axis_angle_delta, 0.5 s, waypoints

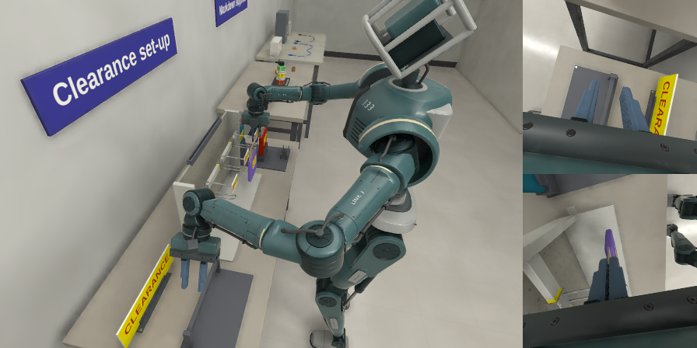R 512 -186 237, -1 6 -100, -100 -5 0, 2. L 466 520 242, -6 50 -86, 99 11 0, 30. Base. Camera 220 861 900, 19 -76 -62, -96 -26 3

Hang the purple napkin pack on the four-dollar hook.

right position: 3.4 0.2 -0.4; rotation: 0.29 -0.95 -0.05 0.2; gripper: 0.3
